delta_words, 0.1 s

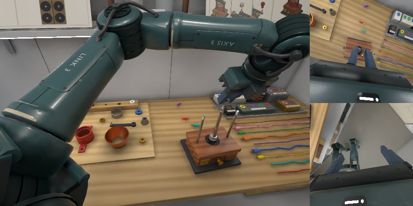R 394 178 -43, 0 100 0, 82 0 -57, 110. L 210 241 362, -10 88 46, 98 0 21, 21. Base. Head 35 35. Camera 1258, 0 58 82, 100 0 0

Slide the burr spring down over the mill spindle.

L down 6 away 1 close 21 B500500500 E500500
